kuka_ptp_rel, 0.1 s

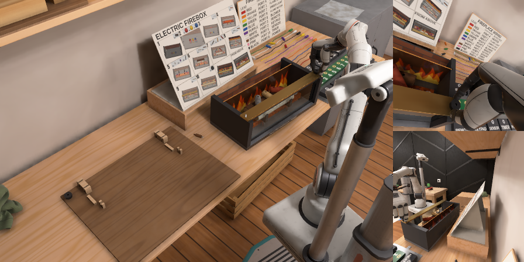R joints 50 20 82 12 60 -65, 563 -437 197, 0 1 -100, 98 -22 0, 11, tips 17 43 177, 24 87 179, 10 63 99, -14 59 88, -31 58 79. Torso joints 411. Base. Camera -391 853 1199, 62 -40 -68, -54 -84 0

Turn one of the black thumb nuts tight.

GRIP(0.1)
SET_thumb({thumb_x -0.6, thumb_y -5.4, thumb_z 1.2})
SET_index({index_x -0.8, index_y 5.5, index_z 1.0})
